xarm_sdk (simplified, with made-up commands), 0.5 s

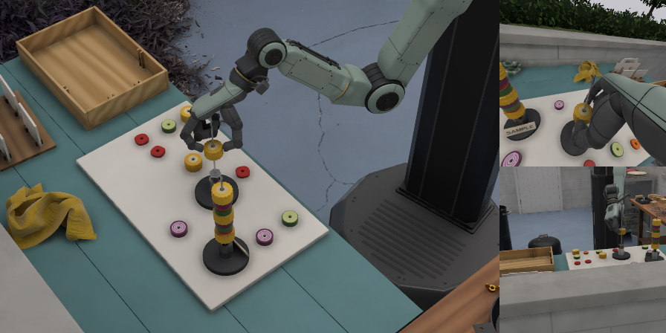R 622 -273 913, 32 27 -91, 64 -77 0, 24, tips 22 26 129, 22 85 131, 8 53 80, -14 50 71. Camera 1543 618 2275, -51 -43 -74, -64 77 -1
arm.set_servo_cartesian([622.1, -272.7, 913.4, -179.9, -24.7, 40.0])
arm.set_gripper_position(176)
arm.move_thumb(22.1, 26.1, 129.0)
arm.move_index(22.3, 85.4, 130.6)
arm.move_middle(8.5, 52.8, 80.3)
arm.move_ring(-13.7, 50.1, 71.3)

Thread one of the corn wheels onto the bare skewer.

arm.set_servo_cartesian([621.9, -272.2, 850.7, -180.1, -24.8, 39.9])
arm.set_gripper_position(65)
arm.move_thumb(22.1, 31.1, 128.0)
arm.move_index(23.4, 78.2, 128.4)
arm.move_middle(8.4, 53.6, 75.9)
arm.move_ring(-13.7, 51.3, 68.2)
